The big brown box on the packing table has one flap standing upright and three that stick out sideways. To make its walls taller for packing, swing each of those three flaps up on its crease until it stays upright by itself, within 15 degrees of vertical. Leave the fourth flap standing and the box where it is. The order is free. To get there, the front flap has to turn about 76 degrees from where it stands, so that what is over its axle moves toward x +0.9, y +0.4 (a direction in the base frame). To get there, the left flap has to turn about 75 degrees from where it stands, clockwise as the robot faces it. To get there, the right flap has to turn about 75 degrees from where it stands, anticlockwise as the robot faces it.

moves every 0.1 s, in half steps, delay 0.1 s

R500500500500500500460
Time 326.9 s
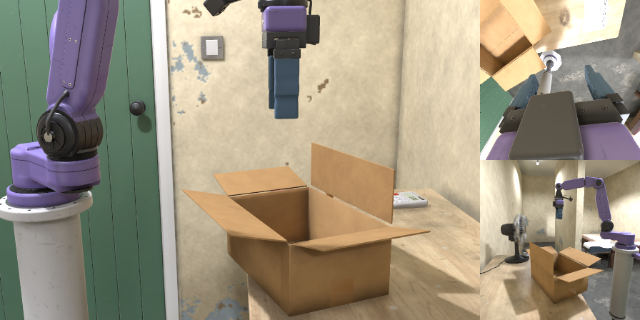C512 R515522422500600500502500400094e451462446

R514514500504498499460
R535536501513494496460
R551556502518490493500
R562570502523486491460
R566576501523486491460
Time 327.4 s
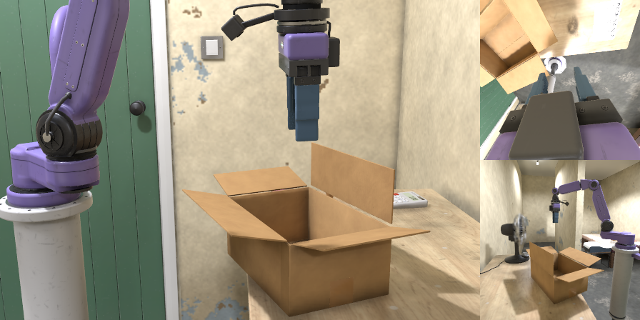C512 R523531423503599511508510401039e458464442

R565578502524486490464
R562582502524486490500
R558584501524486490500
R552588501524486490500
R544590501524486490500
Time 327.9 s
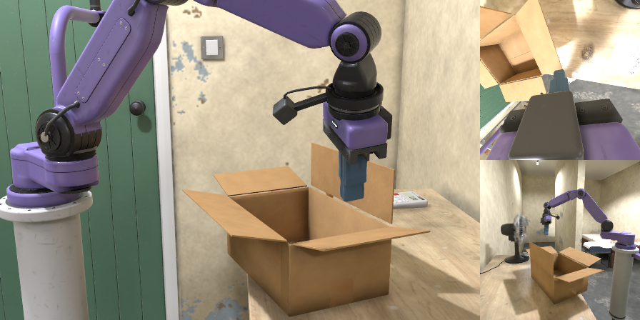C512 R540554423508594534523532408000e476477432

R533584501523488491500
R520570500518490493500
R510546498510494496500
R501520499503498497500
R500504500
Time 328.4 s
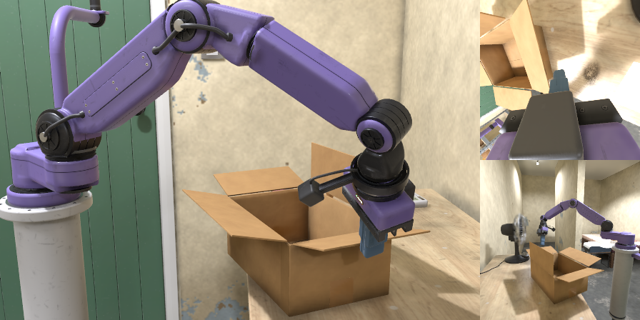C512 R547572423510586549533544417000e487493423

hold
hold
R496518510503500503500
R490546524507500504500
R486550537510500504500
R482534541510500504500
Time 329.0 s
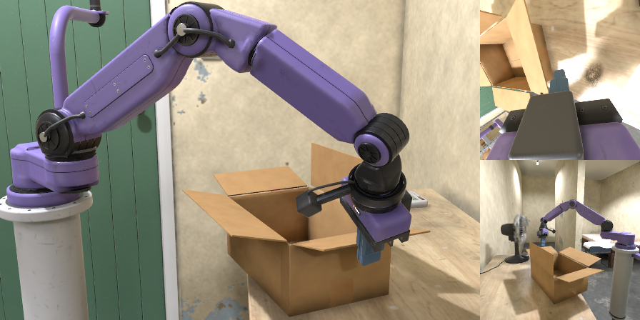C512 R546577426509585552533546418000e489495423

R484498537509500503500
R489458528
R488434527
R485428536
R482436544496498499500
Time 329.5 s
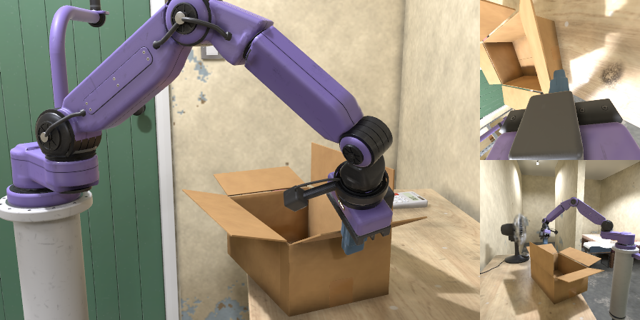C512 R542573435507582556532552420000e486489427

R481448548493498499500
R481464548491500497500
R481478546493500496500
R485488538494500497500e475480520
R490494527496500499500e483488512
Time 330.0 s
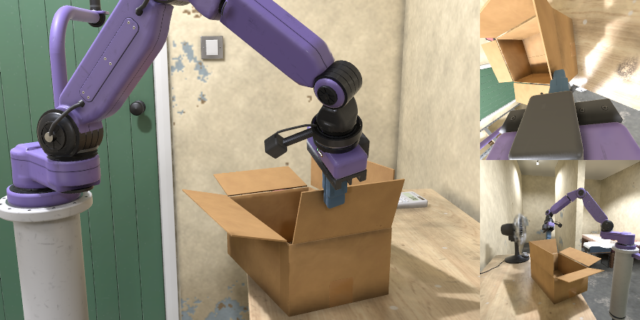C512 R537560448509585551533546418000e477476437

R493498516
hold
hold
R499500496
R487500473491500497500
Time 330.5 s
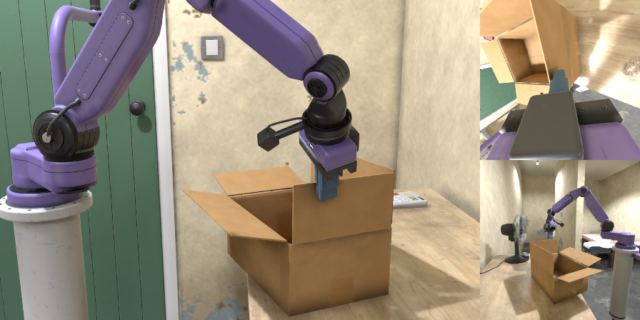C512 R535560452510586549534544417000e475474439

R470500448482502496500
R444498443477502495500
R422498454473502493500e428456514
R408500480472502492500
R401502507472502495500
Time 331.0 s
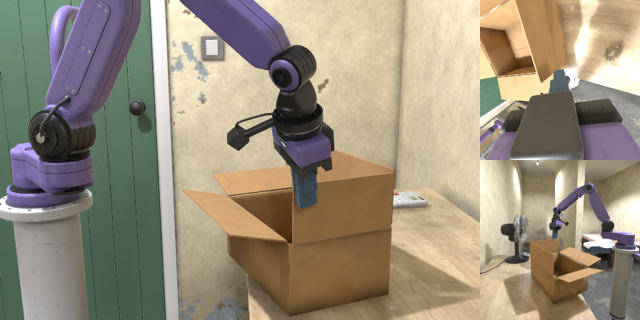C512 R523559441514593534534528410000e463467440

R403504528472504495500
R413506541473504493500
R441504535480500495500
R466502523489500497500
R476502519492502500500
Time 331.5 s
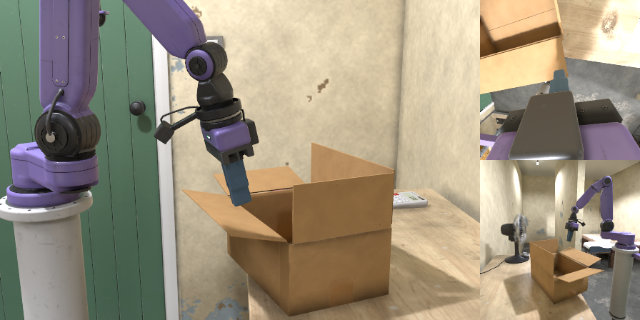C512 R500560447522597510533502406000e439459451

R478504520493500502500
R479504519493500499500
R480502517493502499500e474500495
R478502517493502499500e476500476
R475504523490500499500e477500475
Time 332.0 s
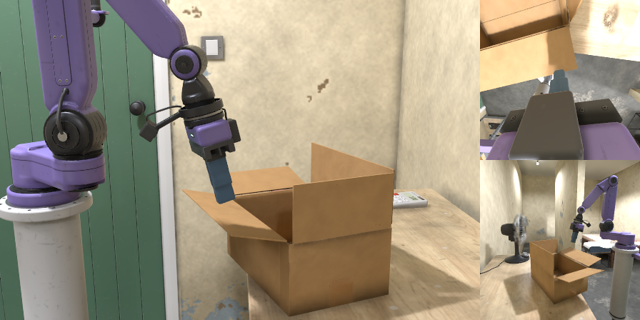C512 R494561452523597502532495405000e432459454

R472504526490500499500e481500479
R472504529490502499500e486500483
R471504530490502499500e491500489
R471506530490502496500
R467508537487502496500
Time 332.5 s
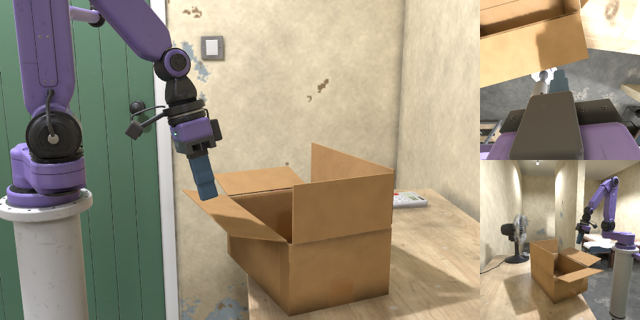C512 R486562459525597492531484406000e427459449

R461510549484502496500
R457514553482502496500
R451520561479504496500
R444526571476504493500
R451528567477502495500
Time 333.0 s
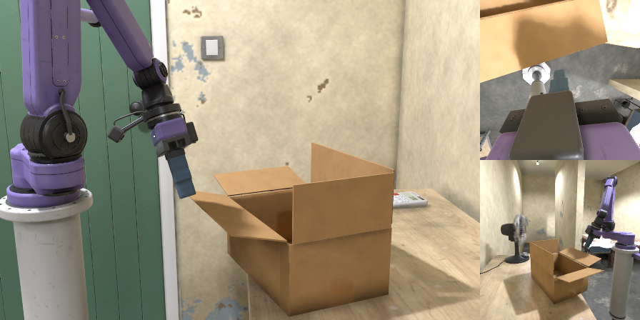C512 R475565473529593476528467410000e433459455

R464528554482502496500
R479520533490502499500
R493510513
R499502501
hold
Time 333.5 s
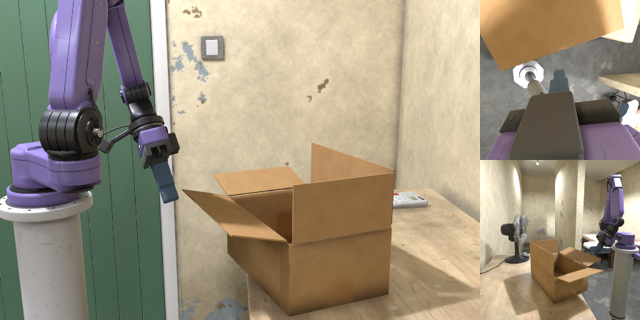C512 R467571485532587462526454415000e440462475

R500502500500500500500
R514524505503502491500
R530552512508500480500
R534552514511500474500
R533534515511500474500
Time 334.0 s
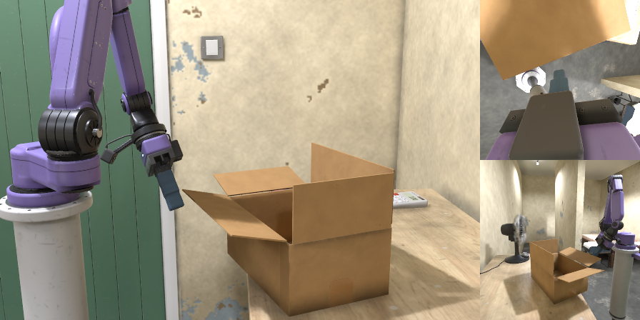C512 R470577486539585465522454414000e441466482

R530494515508500483500
R526452511504500493500
R530432512
R538430515
R547436518497500506500
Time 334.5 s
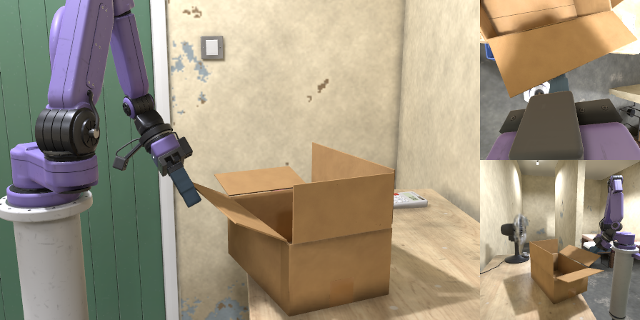C512 R479572490549581469516457411000e442465479

R553446520494500511500
R551462522494498511500
R546476519494498509500
R538488515496500507500
R527496510497500506500
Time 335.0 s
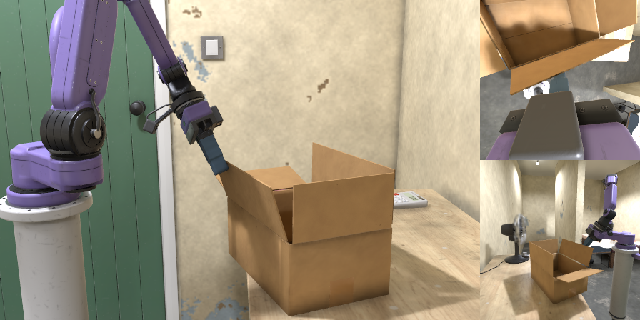C512 R492559495542584467520455413000e445462473

R514498505
hold
R501500501
hold
R499500501
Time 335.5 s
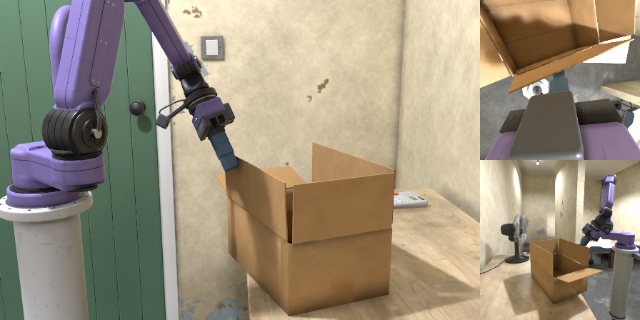C512 R496559496540585466521455413000e447463475

R480500514501498499500
R457500533504496499500
R447500554504494499500
R449500576504494499500
R457502590506492497500
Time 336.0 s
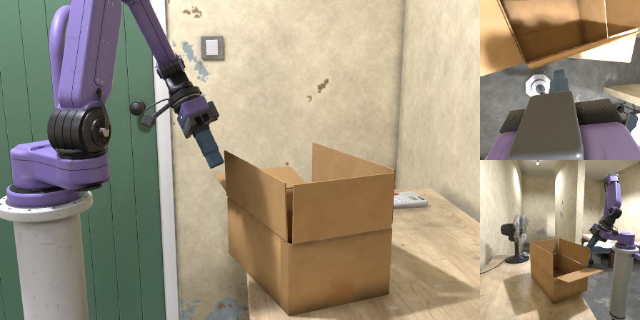C512 R487558506543585469524457413000e445463477

R466504595507492498500
R476506597507492498500
R483508598506492497500
R493516599506492497500
R504522596508492497500
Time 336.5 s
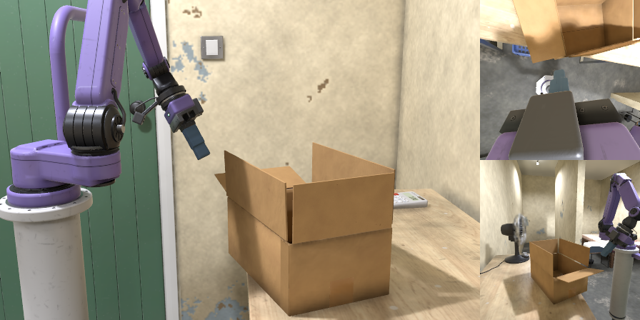C512 R479560533547585477529461413000e445466493

R520530589508492497500
R535540582507492498500e518544559
R543540562506492497500
R544536538506494497500
R529522519504496499500
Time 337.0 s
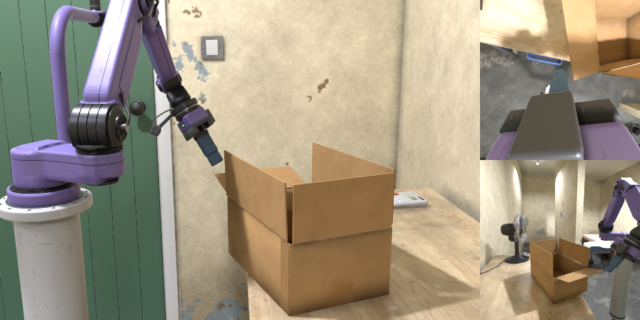C512 R487569554550585485534465413000e449476510

R511508506
hold
hold
R505528483493500496500
R512554467486500495500
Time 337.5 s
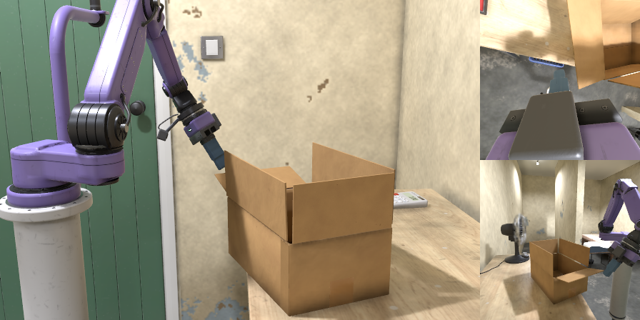C512 R490572555551585487535465413000e451479513

R515548462483500495500
R515522462484500493500
R512482467
R511448472
R512432467
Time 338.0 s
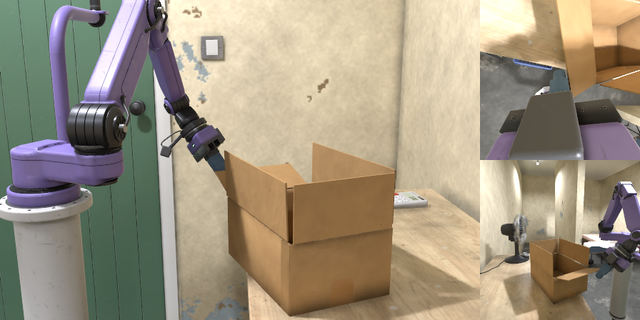C512 R494577545555580477533454418000e452482515

R516432460
R521440453501500501500
R522454449506500503500
R519470452506500503500
R516482457504500501500
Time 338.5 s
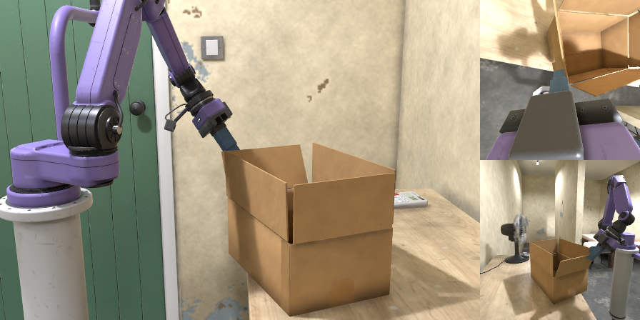C512 R498561533554582479534457416000e452471498

R514492469504500501500
R511496477
R504498487
R501500496
hold
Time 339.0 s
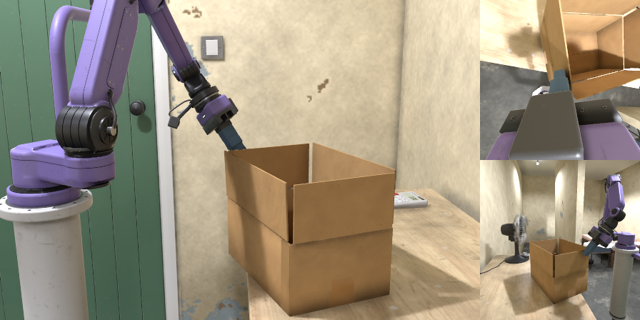C512 R501559526553583482534459415000e451467490

hold
R493482513500504511500
R485460524500508523500
R478444526500510528500
R476434522502510533540
R476430513502512535540
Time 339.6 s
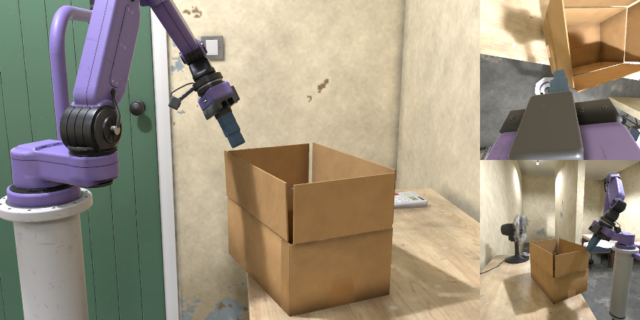C512 R498551530540589479535464414000e452466489

R475430506499510535540
R477438503499508530540
R484454502500508523540
R493476499499504513540
R499494499499502504540
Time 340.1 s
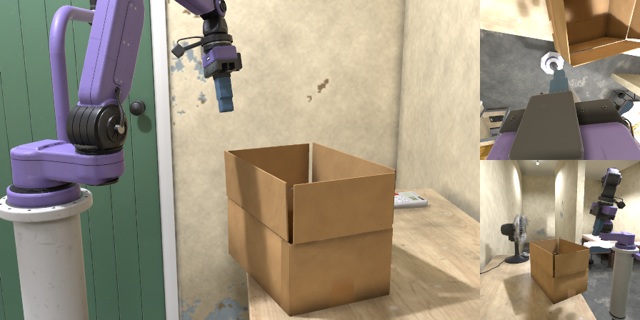C512 R492534532511597478536476410000e454464487

R500500500500500500540
R500500500499500499540
R501502499499500499532
hold
R500500500
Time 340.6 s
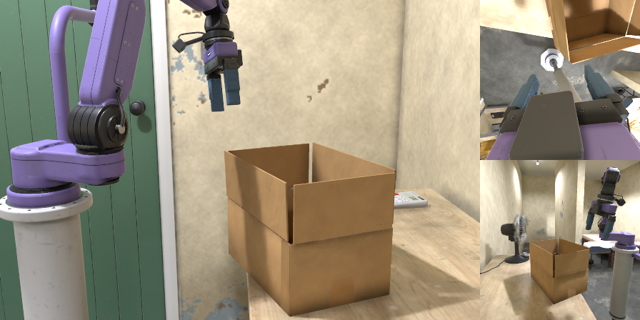C512 R492533532509597477537476410094e454464488

hold
hold
hold
hold
hold
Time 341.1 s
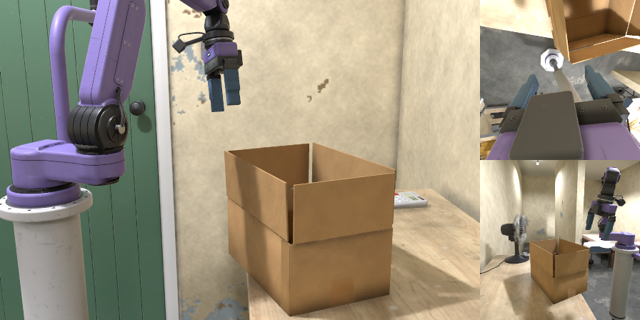C512 R492533532509597477537476410094e454464488

hold
hold
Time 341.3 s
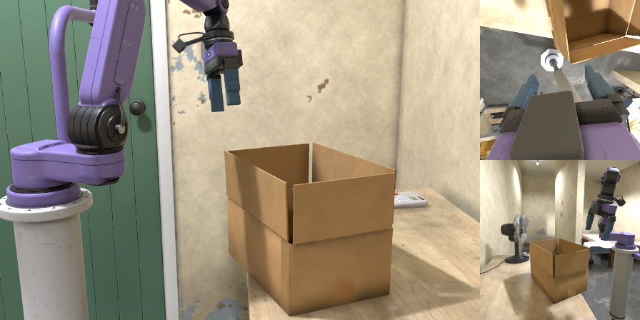C512 R492533532509597477537476410094e454464488

hold
hold
hold
hold
hold
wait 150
done
